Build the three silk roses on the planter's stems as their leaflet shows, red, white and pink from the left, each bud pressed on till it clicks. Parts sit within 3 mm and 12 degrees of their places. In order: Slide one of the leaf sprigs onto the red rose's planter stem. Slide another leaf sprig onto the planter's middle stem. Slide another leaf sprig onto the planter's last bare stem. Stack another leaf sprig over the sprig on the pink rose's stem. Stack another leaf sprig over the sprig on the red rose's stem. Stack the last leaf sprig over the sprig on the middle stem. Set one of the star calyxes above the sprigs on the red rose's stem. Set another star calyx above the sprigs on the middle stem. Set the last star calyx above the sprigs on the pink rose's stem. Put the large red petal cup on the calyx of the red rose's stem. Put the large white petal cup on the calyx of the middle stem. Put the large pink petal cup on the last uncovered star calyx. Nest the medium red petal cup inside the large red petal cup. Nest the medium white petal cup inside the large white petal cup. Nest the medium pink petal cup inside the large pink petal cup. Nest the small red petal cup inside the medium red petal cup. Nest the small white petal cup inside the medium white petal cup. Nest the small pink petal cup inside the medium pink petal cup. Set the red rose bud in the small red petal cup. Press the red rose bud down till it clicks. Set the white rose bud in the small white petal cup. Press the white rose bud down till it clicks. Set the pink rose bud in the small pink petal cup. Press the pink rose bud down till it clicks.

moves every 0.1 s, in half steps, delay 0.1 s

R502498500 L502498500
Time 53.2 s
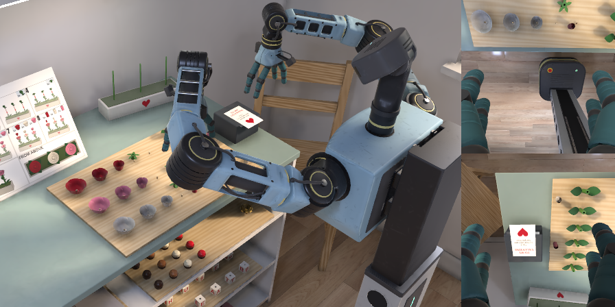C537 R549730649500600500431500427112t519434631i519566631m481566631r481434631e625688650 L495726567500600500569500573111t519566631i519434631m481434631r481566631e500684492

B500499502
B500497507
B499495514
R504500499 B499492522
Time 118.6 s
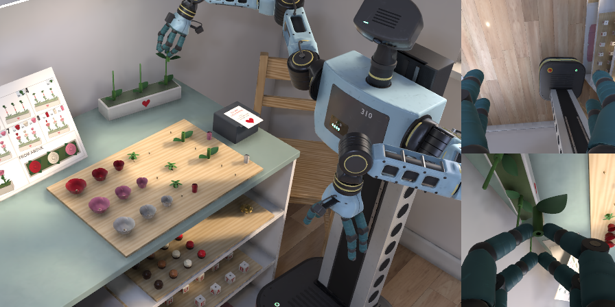C537 R467739714454587480538500408008t519488631i519512631m481507630r481493630e567692705 L579726489500600500436500577111t519566631i519434631m481434631r481566631e654685485

R486504585502534500500
R490512554502522500500
R496514529
R500510512502506502500
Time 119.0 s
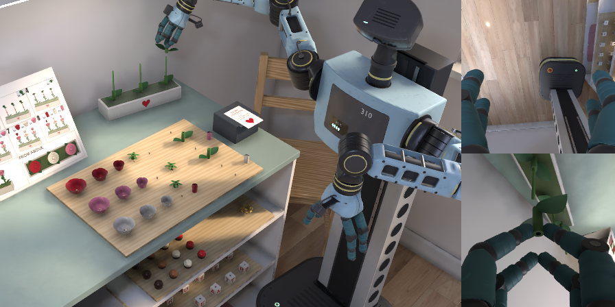C537 R464740728451587489521500402008t519488631i519512631m481507630r481493630e562692704 L578726489500600500436500577111t519566631i519434631m481434631r481566631e654685485

R503504504
hold
hold
hold
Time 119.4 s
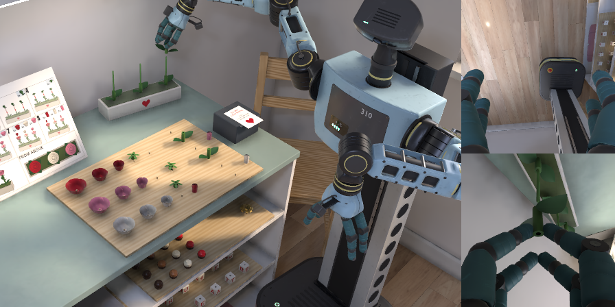C537 R464741729451586491520501402008t519488631i519512631m481507630r481493630e562692704 L579726489500600500436500577111t519566631i519434631m481434631r481566631e654685485

hold
R502502500498504500500
R502506502496510499500
R502512502494516499500
R505514503494518499500
R504514501496514499500
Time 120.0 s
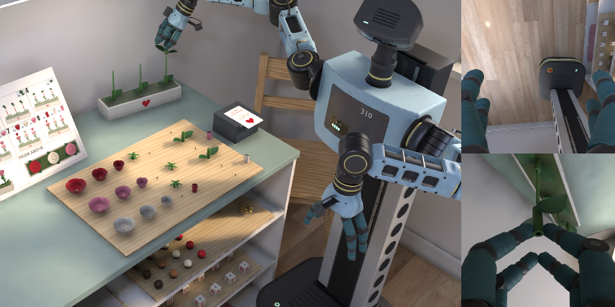C537 R464742729451587492514498401008t519488631i519512631m481507630r481493630e562692704 L579726489500600500436500577111t519566631i519434631m481434631r481566631e654685485

R504512501498510500500
R502510502
R502508500
hold
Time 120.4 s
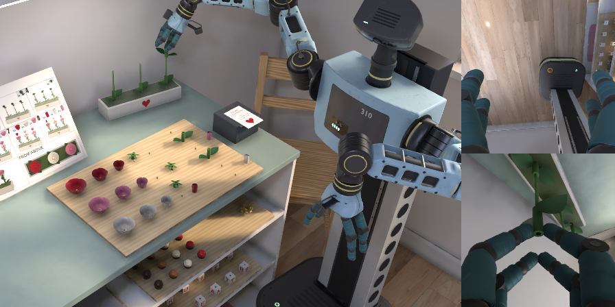C537 R464745729450587493508497400008t519488631i519512631m481507630r481493630e562692704 L579726489500600500436500577111t519566631i519434631m481434631r481566631e654685485

hold
R504498499
hold
hold
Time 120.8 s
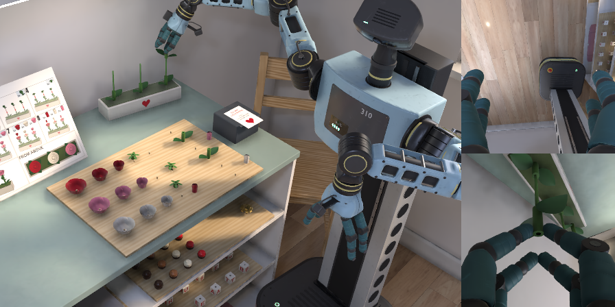C537 R464745729450587493508497400008t519488631i519512631m481507630r481493630e562692704 L578726489500600500436500577111t519566631i519434631m481434631r481566631e654685485

R504502499e497510505
R502510500
R502522500
R504532501
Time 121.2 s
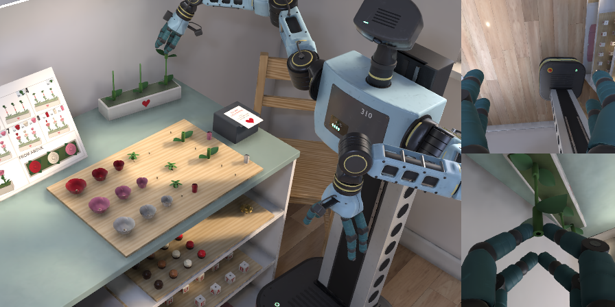C537 R464746729450586493508497400008t519488631i519512631m481507630r481493630e562693705 L579726489500600500436500577111t519566631i519434631m481434631r481566631e654685485

R504540501
R504544499
R504548499
R504548499
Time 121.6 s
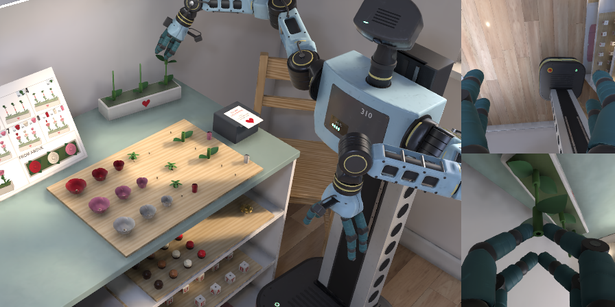C537 R464753729450586493508497400008t519488631i519512631m481507630r481493630e562695705 L579726489500600500436500577111t519566631i519434631m481434631r481566631e654685485

R504546501500498500500
R502542500
R502532500
R504522499
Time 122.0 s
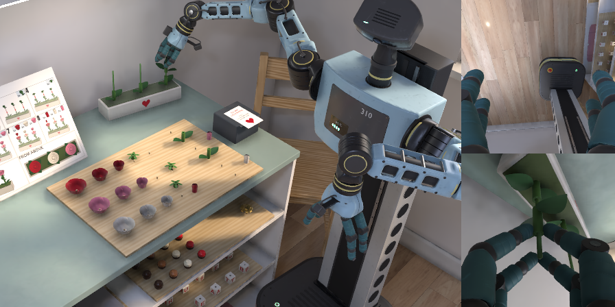C537 R464761729450586492509496400008t519488631i519512631m481507630r481493630e561698705 L579726489500600500436500577111t519566631i519434631m481434631r481566631e654685485

R504512499
hold
hold
hold
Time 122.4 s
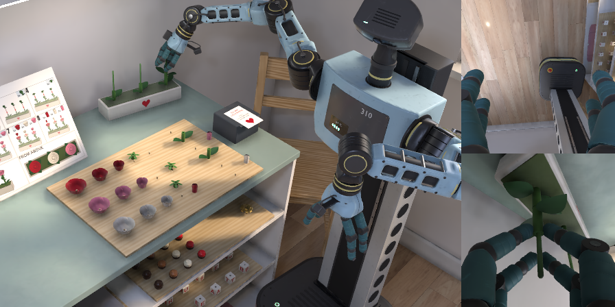C537 R464764729450586493509497400008t519488631i519512631m481507630r481493630e561698705 L579726489500600500436500577111t519566631i519434631m481434631r481566631e654685485

Rt500502500i500496499m500499500
Rt500501500i500499500r500501500
Rt500499500i500501500m500501500r500499500
Rt500497500i500503500m500503500r500496500
Rt500495500i500505500m500505500r500494500
Rt500492499i500508499m500510500r500490500
Rt500495500i500505500m500510501r500491501
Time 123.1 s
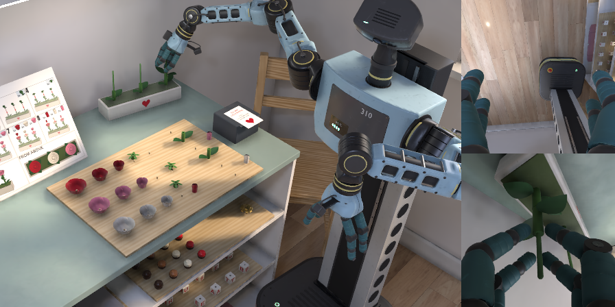C537 R464764729450587493509497400019t519482631i519517632m481512630r481487630e561698705 L578726489500600500436500577111t519566631i519434631m481434631r481566631e654685485

hold
Ri500501500
Rm500502500r500498500
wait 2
R502482500
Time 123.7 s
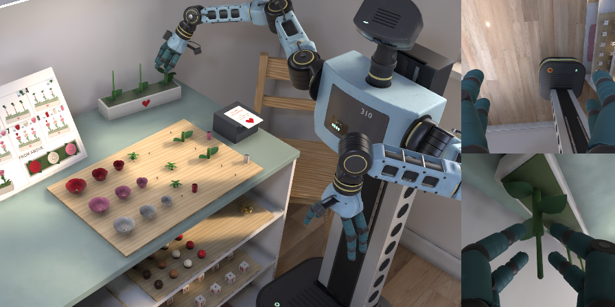C537 R464764729450587493509497400024t519480632i519520631m481520631r481480631e561698705 L579726489500600500436500577111t519566631i519434631m481434631r481566631e654685485

R504462499
R505430495500498500500
R508408487500496500500e518472497
R516406461500488500500e528474500
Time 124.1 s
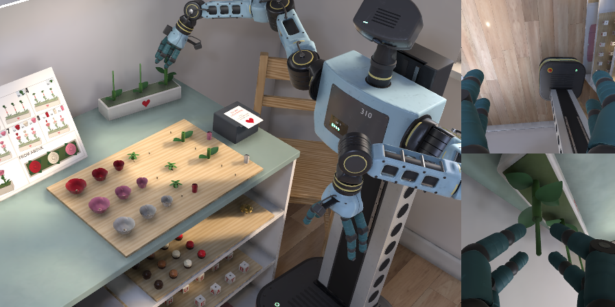C537 R464755728451587492510497401024t519480632i519520631m481520631r481480631e562695705 L579726489500600500436500577111t519566631i519434631m481434631r481566631e654685485

R524422434500478500500e536474501
R530448404500468502500
R533472382500460502500
R533492370500456500500
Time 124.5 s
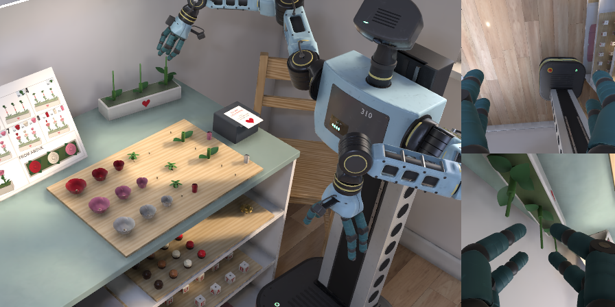C537 R468745717452587487521498402024t519480632i519520631m481520631r481480631e567691705 L579726489500600500436500577111t519566631i519434631m481434631r481566631e654685485

R534506363500454500500
R534516361500454500500e521506503
R536522361498454500500
R540528365498454500500
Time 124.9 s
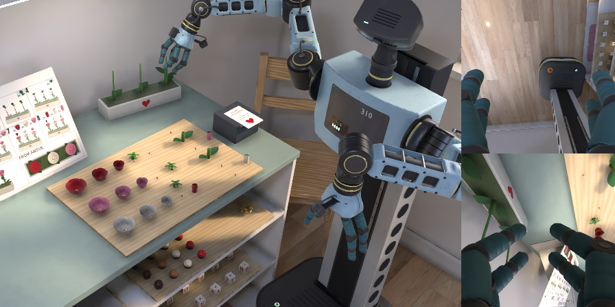C537 R473747692457587475548499412024t519480632i519520631m481520631r481480631e573690705 L579726489500600500436500577111t519566631i519434631m481434631r481566631e654685485

R545534368498454500500
R554540373500454500500
R561544378500454500500e503512504
R570548384500454500500
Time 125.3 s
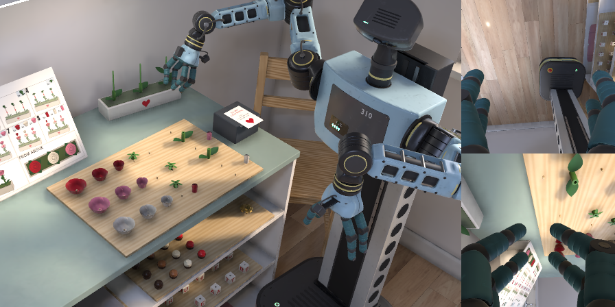C537 R481753670464587466569500427024t519480632i519520631m481520631r481480631e574691705 L579726489500600500436500577111t519566631i519434631m481434631r481566631e654685485

R577552389498454500500
R584556398498454500500
R589560404498454500500e505510503
R592564411498456500500e498514502
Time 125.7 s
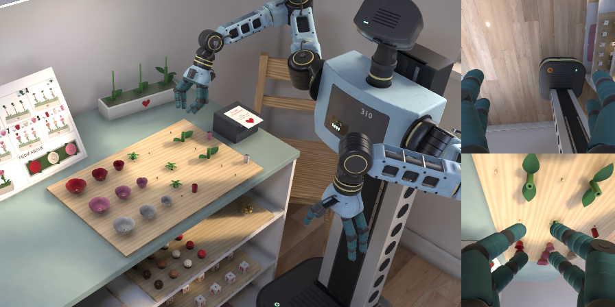C537 R493762653474587458585500447024t519480632i519520631m481520631r481480631e575692706 L579726489500600500436500577111t519566631i519434631m481434631r481566631e654685485

R591568420498456500500
R579570434500462500500
R563570450500468500500
R542556469500480500500
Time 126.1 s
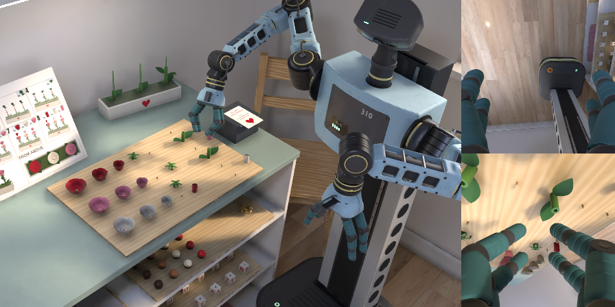C537 R507774640483587453595500467024t519480632i519520631m481520631r481480631e572693706 L579726489500600500436500577111t519566631i519434631m481434631r481566631e654685485

R524540484500488500500
hold
hold
R502502500
